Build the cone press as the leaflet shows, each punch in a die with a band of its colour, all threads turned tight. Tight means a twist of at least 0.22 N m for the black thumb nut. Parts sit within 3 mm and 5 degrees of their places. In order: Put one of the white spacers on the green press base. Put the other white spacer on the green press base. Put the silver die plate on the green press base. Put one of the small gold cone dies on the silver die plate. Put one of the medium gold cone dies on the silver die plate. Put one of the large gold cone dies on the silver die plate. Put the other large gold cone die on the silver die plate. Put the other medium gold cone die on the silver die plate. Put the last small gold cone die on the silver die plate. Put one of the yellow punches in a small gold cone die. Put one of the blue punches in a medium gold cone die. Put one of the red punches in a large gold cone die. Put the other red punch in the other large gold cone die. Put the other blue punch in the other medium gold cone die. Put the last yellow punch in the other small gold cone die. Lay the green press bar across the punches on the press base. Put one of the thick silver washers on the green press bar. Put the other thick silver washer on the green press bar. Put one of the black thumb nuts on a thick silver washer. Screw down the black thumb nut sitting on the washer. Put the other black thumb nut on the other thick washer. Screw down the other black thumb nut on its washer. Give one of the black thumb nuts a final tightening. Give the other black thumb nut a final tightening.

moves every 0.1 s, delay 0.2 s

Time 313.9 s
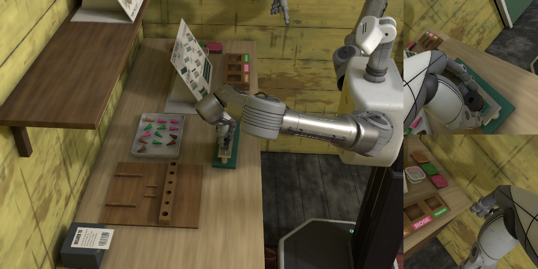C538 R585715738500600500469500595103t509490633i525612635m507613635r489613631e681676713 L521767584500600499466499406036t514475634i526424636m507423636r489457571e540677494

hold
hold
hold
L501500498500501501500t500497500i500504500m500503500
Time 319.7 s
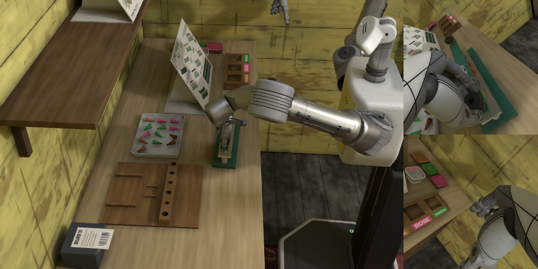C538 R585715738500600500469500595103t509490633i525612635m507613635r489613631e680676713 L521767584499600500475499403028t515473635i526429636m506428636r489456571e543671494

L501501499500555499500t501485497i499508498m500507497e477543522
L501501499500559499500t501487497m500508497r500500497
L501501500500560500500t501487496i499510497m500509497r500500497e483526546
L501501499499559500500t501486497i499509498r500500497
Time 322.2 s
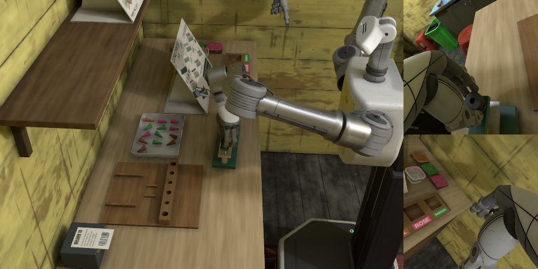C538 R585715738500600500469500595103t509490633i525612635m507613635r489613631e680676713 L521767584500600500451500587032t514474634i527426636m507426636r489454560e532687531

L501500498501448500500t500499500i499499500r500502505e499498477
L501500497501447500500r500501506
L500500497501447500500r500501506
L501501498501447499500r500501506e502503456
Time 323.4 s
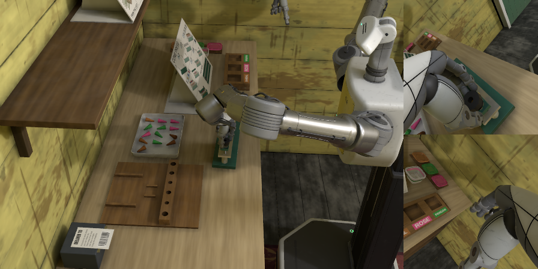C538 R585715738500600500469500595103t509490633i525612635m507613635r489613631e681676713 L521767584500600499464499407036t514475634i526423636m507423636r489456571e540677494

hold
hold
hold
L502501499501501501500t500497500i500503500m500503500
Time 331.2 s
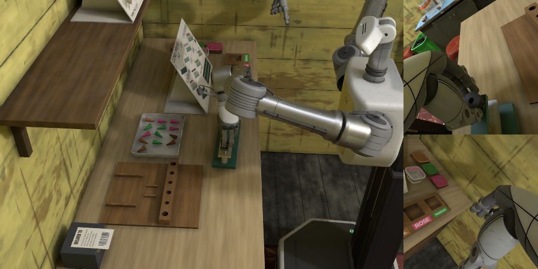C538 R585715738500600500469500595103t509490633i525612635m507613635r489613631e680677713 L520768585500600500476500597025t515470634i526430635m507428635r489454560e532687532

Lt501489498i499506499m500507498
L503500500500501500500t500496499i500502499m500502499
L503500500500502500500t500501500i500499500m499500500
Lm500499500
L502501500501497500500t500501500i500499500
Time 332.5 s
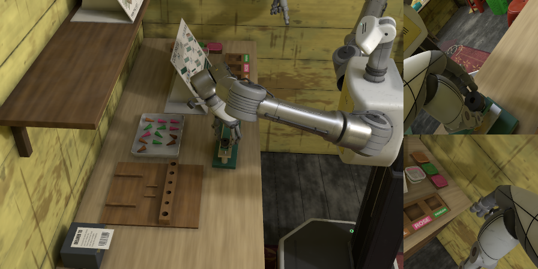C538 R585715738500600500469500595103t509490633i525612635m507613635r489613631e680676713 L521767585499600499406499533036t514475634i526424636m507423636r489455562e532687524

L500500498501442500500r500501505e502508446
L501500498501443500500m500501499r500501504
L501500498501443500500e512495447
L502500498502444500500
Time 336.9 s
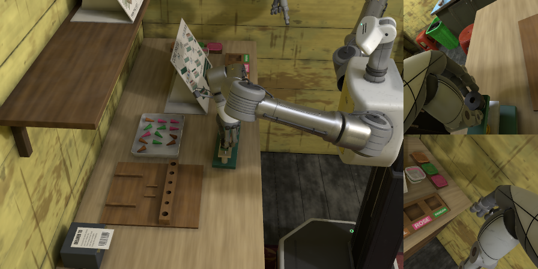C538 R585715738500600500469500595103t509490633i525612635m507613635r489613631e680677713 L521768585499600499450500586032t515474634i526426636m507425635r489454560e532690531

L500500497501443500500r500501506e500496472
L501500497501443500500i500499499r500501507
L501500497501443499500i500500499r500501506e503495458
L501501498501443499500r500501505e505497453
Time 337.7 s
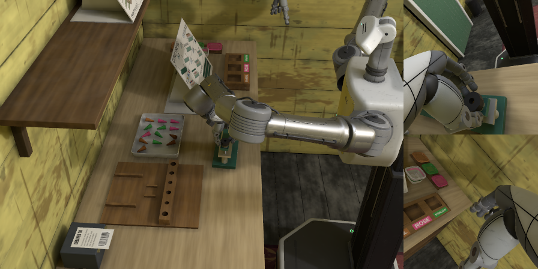C538 R585715738500600500469500595103t509490633i525612635m507613635r489613631e681676713 L521768584500600498424499435036t514475634i526423635m507424635r489456570e535687499

L502499499502461501500
L502500499502478501500
L501501498501492501500
hold
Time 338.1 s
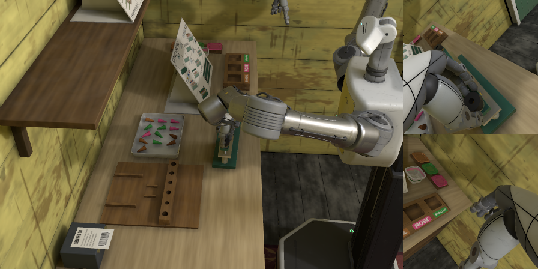C538 R585715738500600500469500595103t509490633i525612635m507613635r489613631e680676713 L521767584500600500471500404036t514475634i526423635m507424635r489457571e542675492

L501501498500500500500
hold
Lt500499500i500501500m500501500
L501500500500501500500t501496500i500504500m500505500
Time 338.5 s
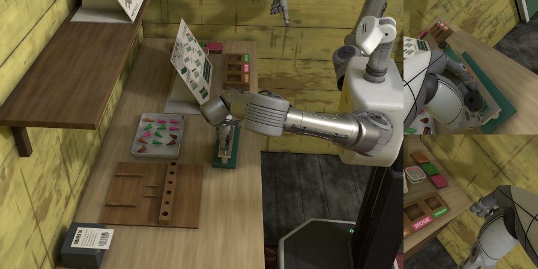C538 R585715738500600500469500595103t509490633i525612635m507613635r489613631e680676713 L521768584500600500472500404036t514475634i526423635m507424635r489457571e542674492

L501500500500502500500
L501501500500503500500i500504500m500505500
L501501499501506500500t500502500i500504500m500499500
L501501499501517500500i500504500m500499500e491519501
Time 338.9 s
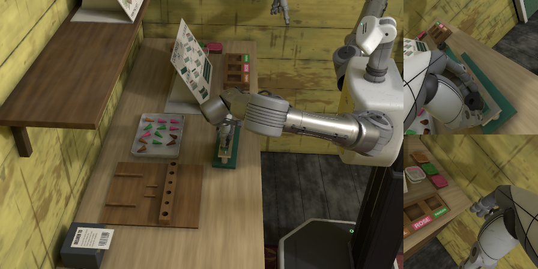C538 R585715738500600500469500595103t509490633i525612635m507613635r489613631e680676713 L521767584500600500470500405029t515473634i526427635m507427635r489457571e542675492

L500501499500529500500i500504500m500499500
L500501500500541500500i500504500e482534518
L500501499500549500500i500504500
L501501499500553500500t500496500i499501500m500502500e483525540
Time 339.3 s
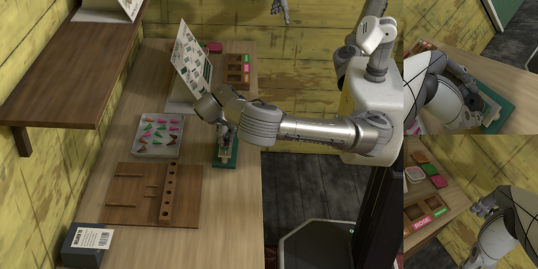C538 R585715738500600500469500595103t509490633i525612635m507613635r489613631e680676713 L521767584500600500436500423030t514475634i526430635m507427635r489457571e536686495

L501501499499553500500t501491499i499504499m500504499r500499498
L501501499499553500500t501486497i498507498m500507498r500500497e490513547
L500501499499553500500t501487497r500500497
L500501499499554501500t501486497i499510497m500506498r500500497e497505542
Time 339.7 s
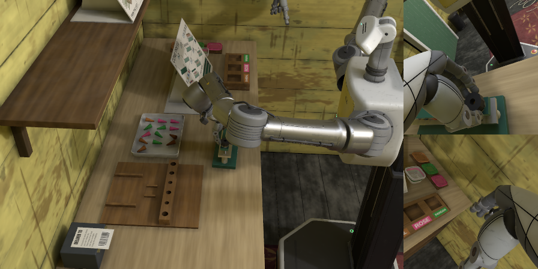C538 R585715738500600500469500595103t509490633i525612635m507613635r489613631e680676713 L521768584500600501401500490027t515473634i526430636m507429635r489456570e531695510

L501501500499554501500t501486497r500500497
L501501500499553501500t501487497r500500497e503489536
L501501500499553501500t501487497r500499497e506480531
L501500500499554501500t500487497r500499497e508475525
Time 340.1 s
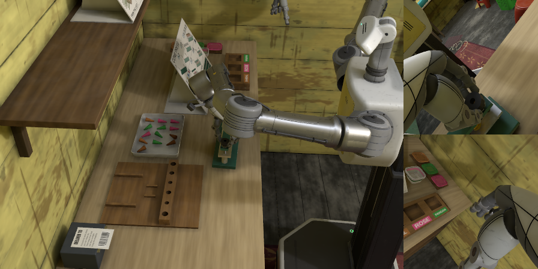C538 R585715738500600500469500595103t509490633i525612635m507613635r489613631e680676713 L521768584501600501416500555025t515472634i526430636m507430635r489457566e529697522

L501500500499553501500t500487497r500499497e506483515
L501501500500546501500t500487497i498511497r500499497
L501500500500537501500t500487497e504488502
L501500500500521501500t500487497r500499498
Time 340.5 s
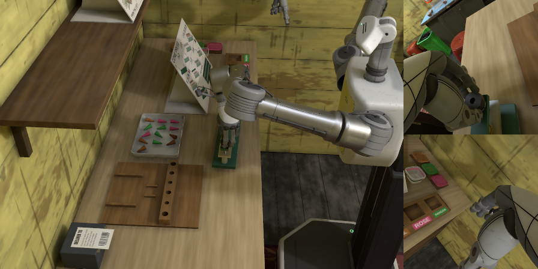C538 R585715738500600500469500595103t509490633i525612635m507613635r489613631e680676713 L521768584501600500477500597025t515471634i527430636m507430635r489455563e532689531

L501501501500508501500t500487497r500498499
Lt500487497
L501500500t500488497
Lt500488497
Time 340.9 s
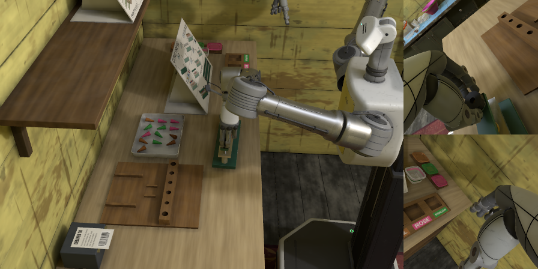C538 R585715738500600500469500595103t509490633i525612635m507613635r489613631e680677713 L521768584500600500503500600025t515471634i527429636m507430635r489454560e532687531

Lt500488497
Lt500488497
Lt500488497
Lt500488497
Lt500488497
Lt500488497
Lt500488497
Lt500489497
Lt500495499i499505499m500503499
Lt500501500i500499500m500500501
L501499500m500499500
L501499500
L501494500501499500500t500501500i500500499m500499499
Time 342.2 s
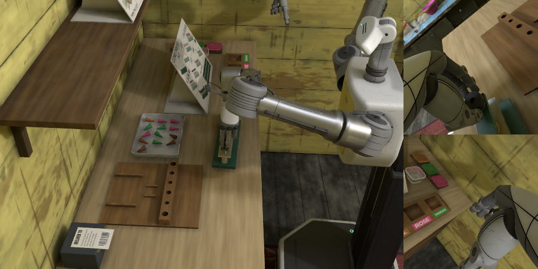C538 R585715738500600500469500595103t509490633i525612635m507613635r489613631e680676713 L521768584500600500503500600026t515471634i527428636m507429635r489453560e532687531

L501485500500497500500t500502500i500499500
L502478507500487500500t499505500i499495499m500495499r500501501e506485511
L504476519500473500500t499508500i499491499m500491500r500502505e508486524
L504481527500463500500t499507500r500503507e507493529
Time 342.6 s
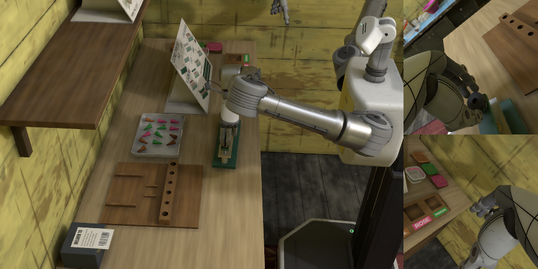C538 R585715738500600500469500595103t509490633i525612635m507613635r489613631e680676713 L521764585500600500501500600030t515472634i527426636m507427635r489453560e533685531

L504489526500459500500r500503507e505500526
L504495524500457500500r500501506e504503521
L505497524500457500500e503505518
L506498528501457500500i500501500e502505516
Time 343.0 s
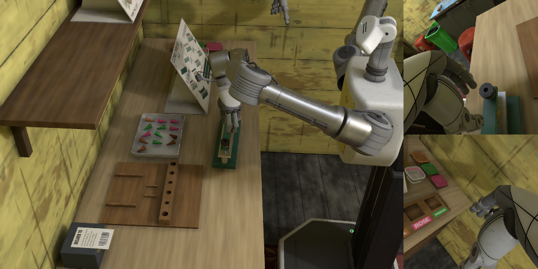C538 R585715739500600500469500595103t509490633i525612635m507613635r489613631e680676713 L522756596500600500448500585046t514480634i526417635m507419635r489457568e536682543

L506499532501457500500r500500501e502505514
L506500535501457500500e501506511
L506501537501456500500e495517501
L506501537501456500500e489527491
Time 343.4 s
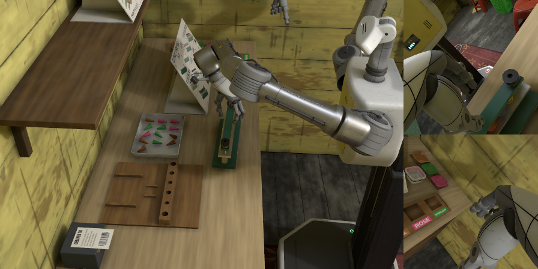C538 R585715738500600500469500595103t509490633i525612635m507613635r489613631e680676713 L524755607500600499411500545046t513481634i526418635m507418635r489456571e537683547

L506502535501456500500e488527486
L506501534501456500500e493513486
L506502532502457501500e495505485
L506502529502457501500
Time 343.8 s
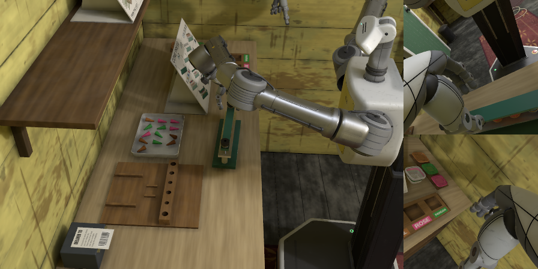C538 R585715738500600500469500595103t509490633i525612635m507613635r489613631e680676713 L526755625500600499403500475046t513481634i526418635m507418635r489456571e533692544

L506503526502457501500
L505503526502460501500e507473497
L505506528502465501500e512470510
L505509524502472501500e513473516
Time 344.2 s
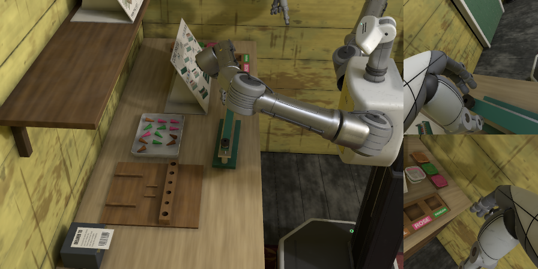C538 R585715738500600500469500595103t509490633i525612635m507613635r489613631e680676713 L528756638500600499436499423046t513481634i526418635m507418635r489456571e534686540

L504512516501480501500e512479515
L503510507501488501500e508487511
L501505501e504494505
L501502498501499501500
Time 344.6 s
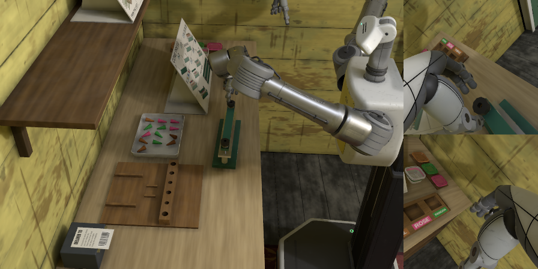C538 R585715738500600500469500595103t509490633i525612635m507613635r489613631e680676713 L530759648501600499469499405046t513481634i526418635m507418635r489456571e539677546

hold
hold
L501504499t501497500i500503500m500503500
L500511500t501495500i500504500m500504500
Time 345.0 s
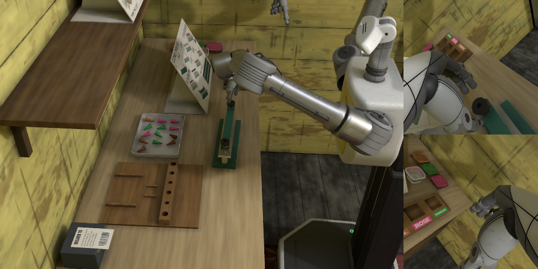C538 R585715738500600500469500595103t509490633i525612635m507613635r489613631e680676713 L529760647500600500471500404046t513481634i526418635m507418635r489456571e539676546

L500515500m500504500
L501516500t501496500i500504500m500504500
L502513499t501497500i500504500m500504500
L502509499t500497500m500504500
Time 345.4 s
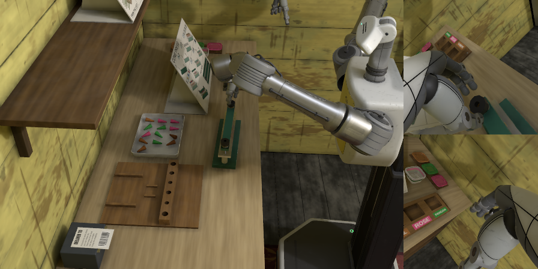C538 R585715738500600500469500595103t509490633i525612635m507613635r489613631e680676713 L529764648500600500471500404038t514476634i526422635m507422635r489456571e538679547

L501504498t500497500i500503500m500504500
L501502498500502500500t500501500i500503500m500504500
L500501499500503500500i500503500m500504500
L500500499501504500500i500503500m500499500
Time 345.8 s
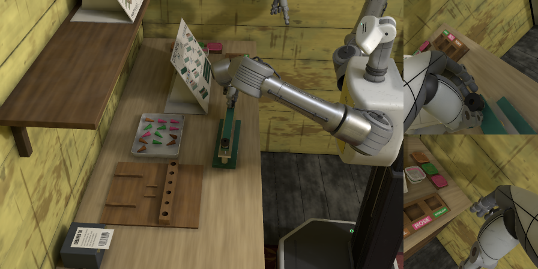C538 R585715738500600500469500595103t509490633i525612635m507613635r489613631e680676713 L529768648500600500471500404032t515474634i526426635m507427635r489456571e538680548

L501500499501504500500i500503500m500499500
L501500498500503500500i500503500
L502500499500509500500t500497500i499500500m500502500e497512503
L501501499500518500500t501492499i499502499m500504499r500500499
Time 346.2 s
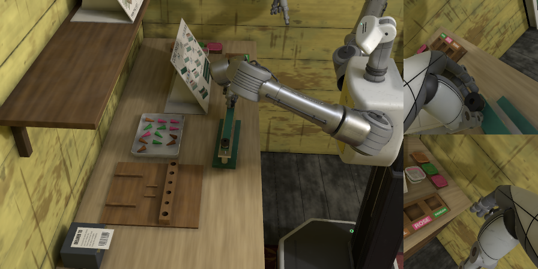C538 R585715738500600500469500595103t509490633i525612635m507613635r489613631e680676713 L529768648500600500465500406031t514475634i526429635m507427635r489456571e536684547

L500501499500529500500t501487498i499505499m499507498r500500497
L500501499500537500500t501487497i499506499e497543522
L501501499500541500500t501487497i499507499m500507498r500500497
L501501499499541500500t501488497i499508498m500508498r500500497
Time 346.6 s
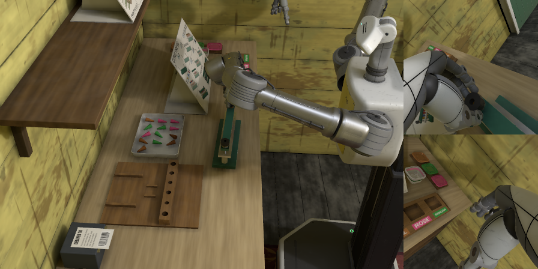C538 R585715738500600500469500595103t509490633i525612635m507613635r489613631e680676713 L529768648500600500438500422027t515472634i526429635m507429635r489456569e534698550

L501501500499538500500t500488497r500500497e519520547
L501501499500532500500t500488497r500499497
L501501499500522500500t500487497r500499497
L501501499499510501500t500487497r500499497
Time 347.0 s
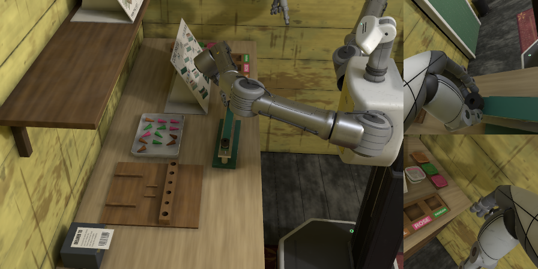C538 R585715738500600500469500595103t509490633i525612635m507613635r489613631e680676713 L529768648500600500408501462026t515471634i526430635m507429635r489456566e537706562

Lt500487497r500499497
Lt500487497
Lt500488497r500499498
Lt500494499i499503499m500503499r500499500
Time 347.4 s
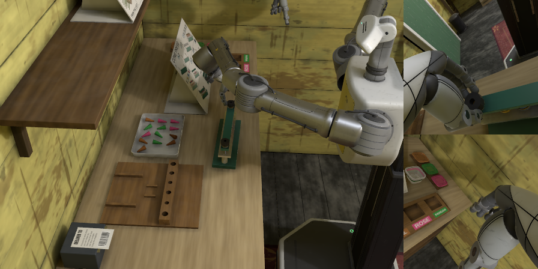C538 R585715738500600500469500595103t509490633i525612635m507613635r489613631e680676713 L529768648500600500402500481026t515472634i526430635m506430635r489455562e541708570

L501501499500501500500t500501500i500499500m500500501r500501501
Lm500499500
Lt500501500r500501501
L501501499500491501500i500499500m500499499
L501500499500477501500t500501500i500498500m500498500e487491475
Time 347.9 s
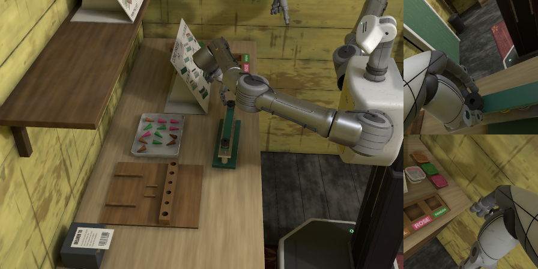C538 R585715738500600500469500595103t509490633i525612635m507613635r489613631e680676713 L529768648500600500402500482029t515473634i526428635m506429636r489455562e541708570

L501500498501464500500t499503500i500496500m500496500e482482460
L501499498501454500500i500497500m500497500
L502499497501452500500i500499500e489465457
L503499498501458499500t500500499i500499500m500498500r500501503
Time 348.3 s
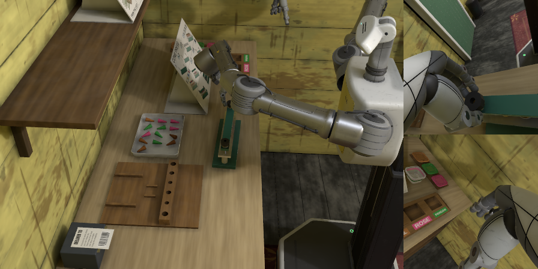C538 R585715738500600500469500595103t509490633i525612635m507613635r489613631e680676713 L529768648499600499411499454032t514474634i526426635m506427635r489455562e536705560

L502499499502472499500t500499500r500501506
L501500499502488500500r500501506
L500500499501497500500i500499500r500500506
L501501498
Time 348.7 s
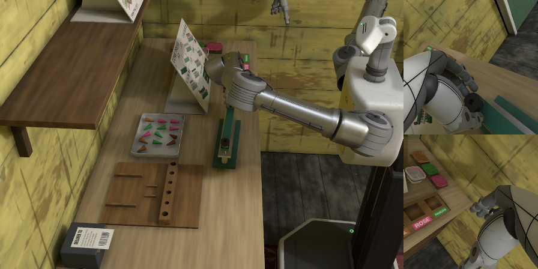C538 R585715738500600500469500595103t509490633i525612635m507613635r489613631e680676713 L529768648500600500452500412036t514476634i526424635m506424635r489456566e534690546

Li499500500m500501500r500500503
L501500499t501497500i500504500m500504500
L501500500500501501500t501495500i500505500m500505500
L501500500500503501500i500505500m500505500
